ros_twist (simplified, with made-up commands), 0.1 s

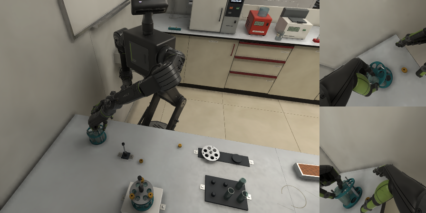R 414 -6 56, 79 48 -37, 56 -81 16, 96, tips 15 -12 123, 21 106 124, 4 106 125, -13 107 122, -28 104 102. L 494 103 87, 2 1 -100, -73 68 -1, 10, tips 15 -28 124, 16 -63 126, 7 -44 66, -10 -41 59, -21 -40 53. Base. Camera 726 740 824, -54 -49 -69, -68 73 1

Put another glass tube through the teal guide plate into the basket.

right_twist: {linear: {x: 0.000, y: 0.000, z: 0.000}, angular: {x: 0.00, y: 0.00, z: 0.00}}
right_gripper: {position: 0.096}
right_thumb: {thumb_x: 0.000, thumb_y: 0.000, thumb_z: 0.000}
right_index: {index_x: 0.000, index_y: 0.000, index_z: 0.000}
right_middle: {middle_x: 0.000, middle_y: 0.000, middle_z: 0.000}
right_ring: {ring_x: 0.000, ring_y: 0.000, ring_z: 0.000}
right_little: {little_x: 0.000, little_y: 0.000, little_z: 0.000}
left_twist: {linear: {x: 0.000, y: 0.000, z: 0.000}, angular: {x: 0.00, y: 0.00, z: 0.00}}
left_gripper: {position: 0.012}
left_thumb: {thumb_x: 0.000, thumb_y: 0.011, thumb_z: 0.000}
left_index: {index_x: 0.000, index_y: -0.031, index_z: 0.000}
left_middle: {middle_x: 0.000, middle_y: 0.000, middle_z: 0.000}
left_ring: {ring_x: 0.000, ring_y: 0.000, ring_z: 0.000}
left_little: {little_x: 0.000, little_y: 0.000, little_z: 0.000}
cmd_vel: {linear: {x: 0.000, y: 0.000}, angular: {z: 0.00}}
